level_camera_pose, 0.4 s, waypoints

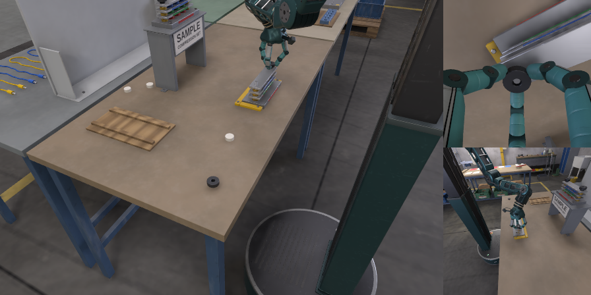R 184 544 1144, 0 100 1, -99 0 -12, 28, tips 0 -22 151, 19 11 152, -20 11 152. Base. Camera 1442, -1 65 76, 100 2 0
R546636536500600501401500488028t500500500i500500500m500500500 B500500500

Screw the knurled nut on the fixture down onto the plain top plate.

R546636536500600500410500543014t500499500i501500500m499500500
